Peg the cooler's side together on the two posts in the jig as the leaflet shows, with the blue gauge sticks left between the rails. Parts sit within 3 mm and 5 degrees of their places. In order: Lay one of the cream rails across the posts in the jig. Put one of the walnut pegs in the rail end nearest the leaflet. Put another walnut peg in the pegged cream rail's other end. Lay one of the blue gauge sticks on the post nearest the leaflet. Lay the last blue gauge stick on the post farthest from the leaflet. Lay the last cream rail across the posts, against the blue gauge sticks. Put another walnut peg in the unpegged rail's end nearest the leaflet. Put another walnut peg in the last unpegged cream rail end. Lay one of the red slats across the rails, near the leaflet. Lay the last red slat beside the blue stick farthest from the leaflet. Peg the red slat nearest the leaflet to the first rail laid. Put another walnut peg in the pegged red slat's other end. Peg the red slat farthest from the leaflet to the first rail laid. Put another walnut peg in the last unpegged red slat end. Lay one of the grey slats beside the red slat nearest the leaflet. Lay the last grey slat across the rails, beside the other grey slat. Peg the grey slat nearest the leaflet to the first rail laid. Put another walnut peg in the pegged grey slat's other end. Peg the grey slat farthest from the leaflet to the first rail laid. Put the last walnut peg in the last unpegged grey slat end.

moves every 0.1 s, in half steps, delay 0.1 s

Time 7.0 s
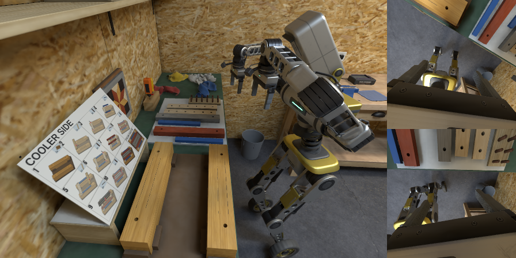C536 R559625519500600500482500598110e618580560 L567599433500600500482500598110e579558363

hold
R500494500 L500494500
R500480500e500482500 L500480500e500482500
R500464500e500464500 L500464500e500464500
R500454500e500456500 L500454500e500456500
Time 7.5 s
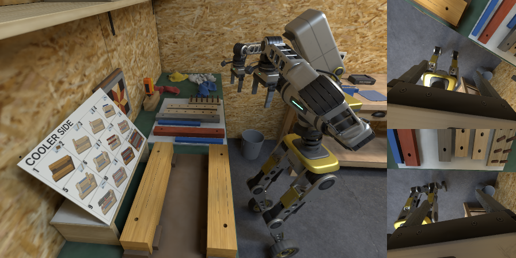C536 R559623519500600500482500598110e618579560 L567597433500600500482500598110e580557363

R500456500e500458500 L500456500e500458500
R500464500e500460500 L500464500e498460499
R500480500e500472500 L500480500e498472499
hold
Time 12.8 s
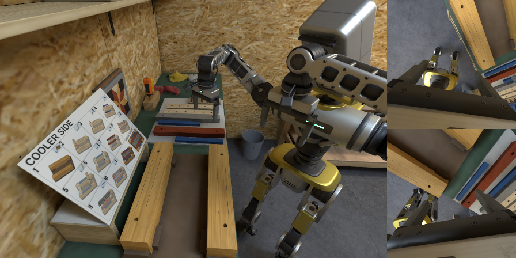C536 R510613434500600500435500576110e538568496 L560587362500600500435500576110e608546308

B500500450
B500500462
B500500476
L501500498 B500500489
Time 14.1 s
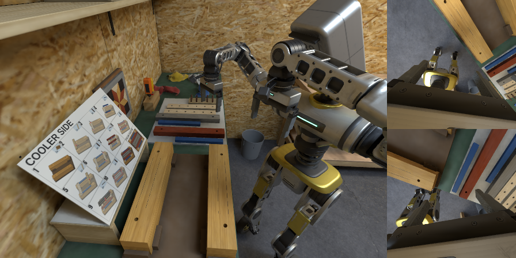C536 R516613448501600497449503586110e555568509 L555587371500600500447500585110e592546311

R514500468479516492500e512494501
R515496459473522490500e515498503
R517492450468528486500e515498503
R517488443464534481500e516498505
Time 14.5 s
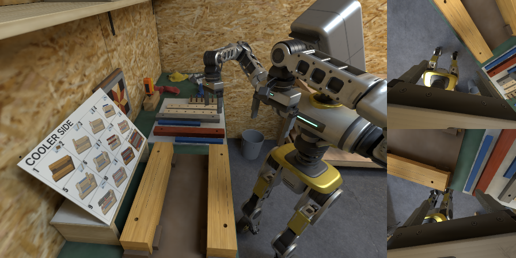C536 R519613442505598483460518590110e558568509 L555587371500600500447500585110e592546311

R515480439459540478500e521498505
R510470435454546474500e525498506
R501458434450554471500e530500507
R493446435446560465500e531504508
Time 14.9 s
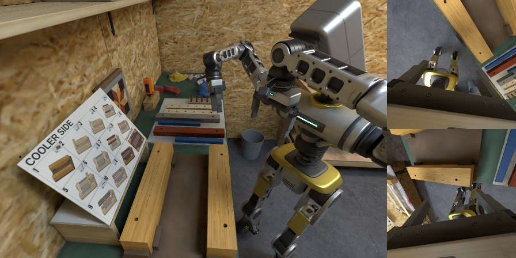C536 R522608427510585448498553585110e562567510 L555587371500600500447500585110e592546311

R481434441442564457500e531506508
R463424453439570451500e534504508
R442418470436574446500e537504507
R427416491432578440500e538510508
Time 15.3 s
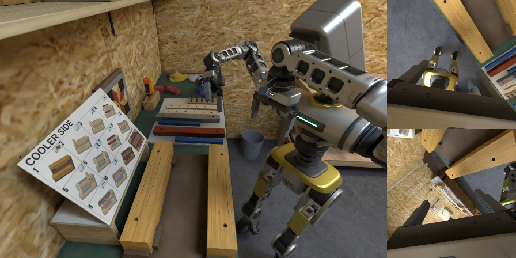C536 R516593415497552415554573543110e569568512 L555587371500600500447500585110e592546311

R413418518428582435500e541514508
R400426548425582430500e543518509
R394444581420584427500e542520506
R392468610415584423500e541522505
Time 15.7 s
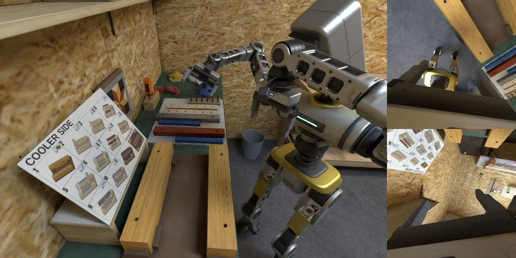C536 R499578419463517409586544474110e577570513 L555587371500600500447500585110e592546311

R401500636412584421500
R418534653410584419500
R441568662409582418500
R466600661406582419500e539532501
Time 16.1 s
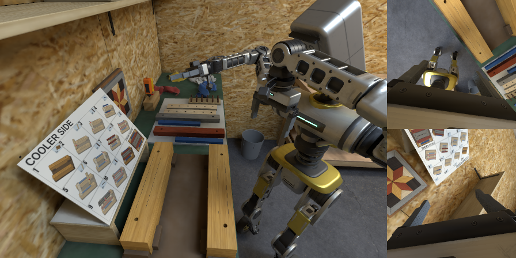C536 R477579452414504449543451424110e586575514 L555587371500600500447500585110e592546311

R497626649407582420500e540538502
R525636632411580425500e533540499
R538614617416578436500e528534498
R540584604422576448500e517538500
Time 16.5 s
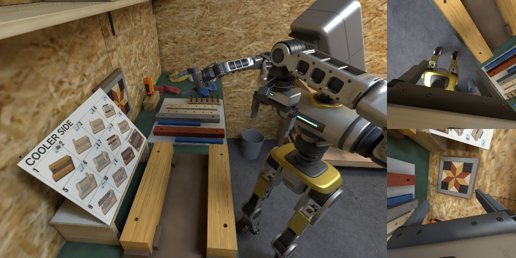C536 R478605483408537492466409476110e595582514 L555587371500600500447500585110e592546311

R543564594427576457500e512538501
R549556578431572462500e508532499
R555552560434568464500e507534500
R559548541440564466500e506534499
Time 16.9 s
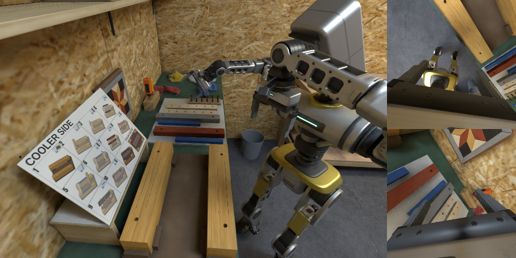C536 R488619501425566510446431548110e599590514 L555588371500600500447500585110e592546311

R560544527445558467500e501530498
R560540517451552469500e504528498
R557534507455546470500e504526498
R553526502464540471500e498522499
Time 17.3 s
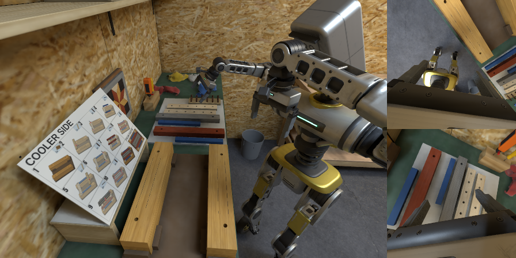C536 R501629506447584506464471589110e600597513 L555587371500600500447500585110e592546311

R546520501472532474500e498520499
R539516501478524479500e501520498
R532512504486518482500e498514499
R525510506492514484500e493514500
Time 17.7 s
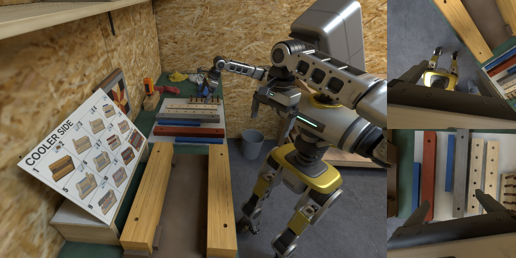C536 R511633507463593498483495598110e600602513 L555587371500600500447500585110e592546311

R518506506494510488500e497508500
R512504504498506493500e496508499
R507502500498502496500
hold
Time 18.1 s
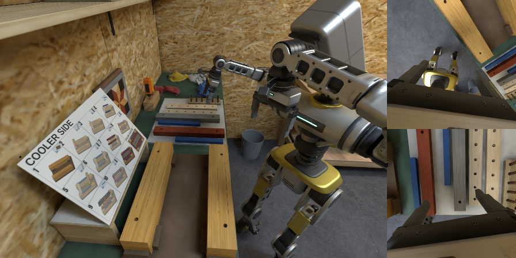C536 R514634508470595497489500599110e600604513 L555587371500600500447500585110e592546311

hold
R496500502501500498460 L501500496
R481504506502502497460 L505500479500496500500
R466514512501504491460 L509500457500492500500
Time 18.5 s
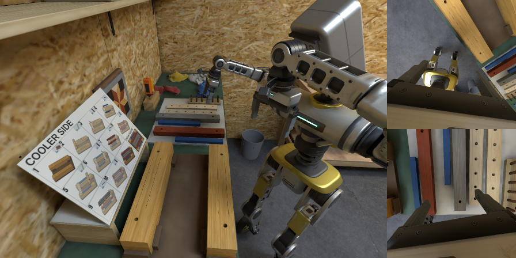C536 R514634508471596497489500599092e599604513 L555587371500600500447500585110e592546310

R468536531502504487487 L513500435500488500500
R476560549502508487500 L515500419500486500500
R488574561501516498500 L518500414500484500500e552516446
R498578563501522513500 L519500413498484499500e554516450
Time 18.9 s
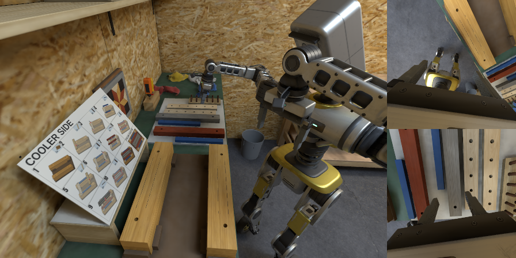C536 R508644516479598499494500600064e591602515 L558587356500600501439499579110e599549301

R516574566501520523500 L519498413498486499500e553518455
R529568566502512528500 L518498414500484500500
R530554554501506526500e561482485 L518500414500484500500
R523534539501504518500e539418501 L518502414498484499500e561508470
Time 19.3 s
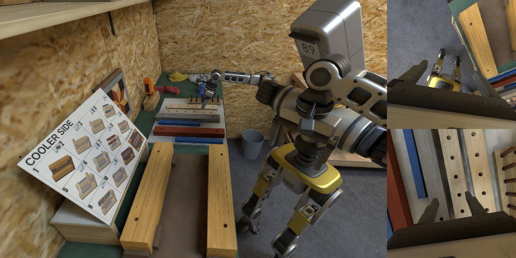C536 R511659529463593502506500600064e600610511 L562587337500600501430499572110e610553290

R513514522e515428503 L518502411498484499500e562506476
R506504509500502503500e504474501 L517498413500484500500e555512479
R500500500e503496500 L517498413500486500500e555510483
Re503498500 L518500414498486499500e552510486
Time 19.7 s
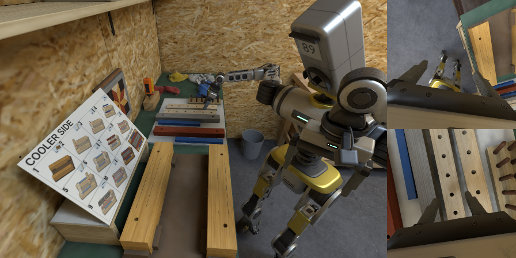C536 R514662533458591504508500600064e605598512 L566587318500600501422500563110e623556284

L518500414497484500500e547508490
L517500416500484500500e542506494
L513498428500486500500e532506496
L512500447498490499500e521504498
